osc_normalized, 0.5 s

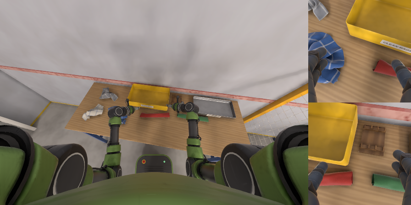R 566 -190 175, 64 0 -76, 7 -100 6, 118, tips 0 -68 146, 12 67 147, -12 67 147. L 527 194 178, 58 11 -81, 10 -99 -7, 117, tips 0 68 145, 12 -67 147, -12 -67 147. Base. Head 0 58. Camera 97 -12 957, 53 0 -85, 0 -100 -1

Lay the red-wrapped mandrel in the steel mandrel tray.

[0.009, 0.029, 0.000, -0.005, 0.004, 0.000, -0.87, 0.000, 0.000, 0.000, 0.000, 0.000, 0.000, 0.000, 0.000, 0.000, 0.009, 0.029, -0.010, -0.005, 0.004, 0.000, -0.86, 0.000, 0.000, 0.000, 0.000, 0.000, 0.000, 0.000, 0.000, 0.000, 0.005, 0.008, 0.001, 0.000, 0.000]
